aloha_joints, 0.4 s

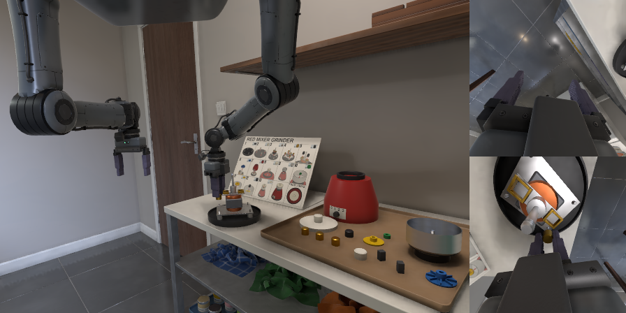R joints 25 5 -42 57 -52 -64 -152, 437 -57 87, 0 0 -100, -85 52 0, 22. L joints -8 2 -6 104 14 -96 -16, 381 234 189, 0 0 -100, -15 -99 0, 94. Torso joints 711. Base. Camera -559 -178 365, 99 5 -14, 5 -100 -5
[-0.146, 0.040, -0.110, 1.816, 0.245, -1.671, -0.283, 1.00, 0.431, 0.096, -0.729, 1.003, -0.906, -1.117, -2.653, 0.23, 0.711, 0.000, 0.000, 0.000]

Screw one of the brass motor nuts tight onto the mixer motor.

[-0.146, 0.040, -0.110, 1.816, 0.245, -1.671, -0.283, 1.00, 0.439, 0.093, -0.758, 0.969, -0.866, -1.086, -2.671, 0.17, 0.711, 0.000, 0.000, 0.000]
